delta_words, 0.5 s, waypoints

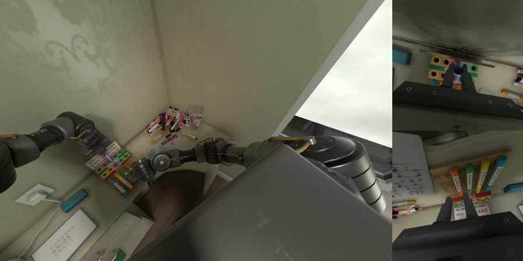R -325 673 296, -55 76 35, -53 0 -85, 27. L -507 615 367, -29 94 18, 54 1 84, 17. Base. Camera 757, 0 76 65, 100 0 0

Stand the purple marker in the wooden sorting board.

R left 3 down 5 near 3 cw 1 L down 4 tipaway 0 close 17 B500500500
